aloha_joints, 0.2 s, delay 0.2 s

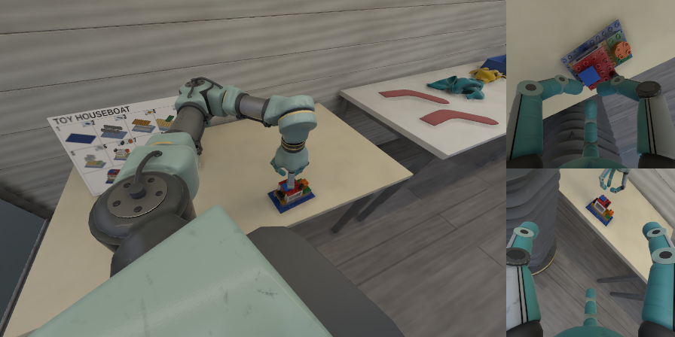R joints 48 58 -22 118 -89 100 -156, 385 -188 275, -4 82 -56, 100 3 -2, 142, tips 0 -82 147, 71 41 147, -71 41 147. L joints 83 56 -80 133 -135 115 22, 394 237 134, 12 -1 -99, 95 -29 12, 23, tips 0 17 133, 18 -10 134, -18 -10 134. Torso joints 279. Base. Camera 77 58 571, 44 49 -75, 75 -67 0
[1.450, 0.976, -1.391, 2.324, -2.351, 2.001, 0.376, 0.16, 0.000, 0.017, 0.133, 0.018, -0.010, 0.134, -0.018, -0.010, 0.134, 0.836, 1.017, -0.379, 2.060, -1.556, 1.747, -2.729, 1.00, 0.000, -0.082, 0.147, 0.071, 0.041, 0.147, -0.071, 0.041, 0.147, 0.279, 0.000, 0.000, 0.000]

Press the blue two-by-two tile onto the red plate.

[1.649, 0.979, -1.341, 2.388, -2.357, 2.108, 0.348, 0.42, 0.000, 0.037, 0.139, 0.032, -0.019, 0.140, -0.032, -0.019, 0.140, 0.836, 1.016, -0.380, 2.058, -1.557, 1.747, -2.730, 1.00, 0.000, -0.082, 0.147, 0.071, 0.041, 0.147, -0.071, 0.041, 0.147, 0.279, 0.000, 0.000, 0.000]
